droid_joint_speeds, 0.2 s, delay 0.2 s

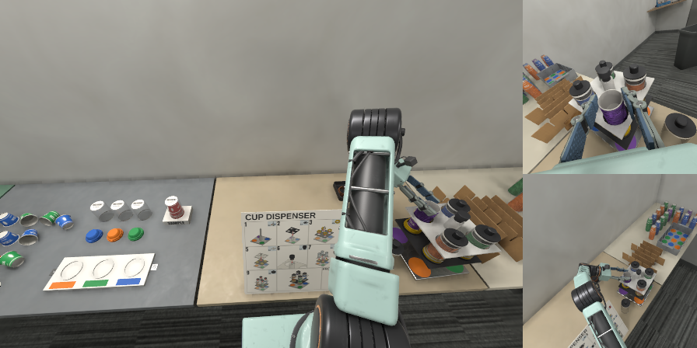R joints 19 61 -16 73 130 -77 131, 390 -465 227, -63 -65 -41, -72 69 0, 51. Torso joints 413. Base. Camera 2 130 774, 72 -4 -69, -6 -100 0

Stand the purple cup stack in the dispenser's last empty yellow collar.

[0.01, 0.10, 0.01, -0.04, 0.00, 0.03, 0.05, 0.66, 0.000, 0.000, 0.000, 0.00]
